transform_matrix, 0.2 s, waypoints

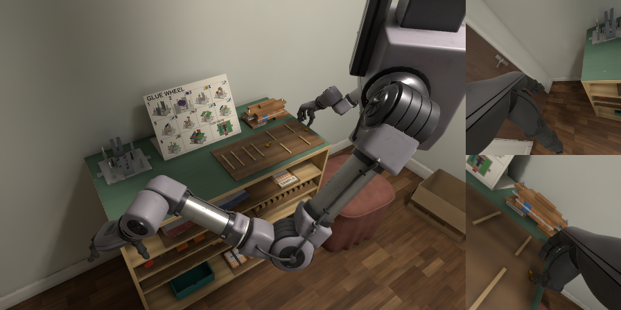R 199 -563 63, 0 0 -100, 77 -64 0, 34, tips 15 22 124, 23 71 125, 5 71 125, -13 71 122, -33 72 110. L 592 425 257, 0 0 -100, -100 0 0, 96, tips 15 12 123, 26 -105 124, 5 -106 125, -16 -106 122, -40 -102 103. Base. Camera 216 777 954, 19 -73 -65, -96 -26 1
right matrix: 0.639 0.770 0.003 0.199 0.770 -0.639 -0.001 -0.563 0.001 0.002 -1.000 0.063; gripper: 0.034; thumb: 0.015 0.022 0.124; index: 0.023 0.071 0.125; middle: 0.005 0.071 0.125; ring: -0.013 0.071 0.122; little: -0.033 0.072 0.110
left matrix: 0.000 -1.000 -0.001 0.592 -1.000 0.000 0.000 0.425 0.000 0.001 -1.000 0.257; gripper: 0.096; thumb: 0.015 0.012 0.123; index: 0.026 -0.105 0.124; middle: 0.005 -0.106 0.125; ring: -0.016 -0.106 0.122; little: -0.040 -0.102 0.103
base: 0.000 0.000 0.000

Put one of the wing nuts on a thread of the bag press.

right matrix: 0.639 0.769 0.002 0.190 0.769 -0.639 0.001 -0.561 0.002 0.000 -1.000 0.057; thumb: 0.015 0.023 0.124; index: 0.022 0.072 0.125; ring: -0.013 0.072 0.122; little: -0.034 0.072 0.110
left matrix: 0.000 -1.000 0.000 0.593 -1.000 0.000 0.000 0.425 0.000 0.000 -1.000 0.257
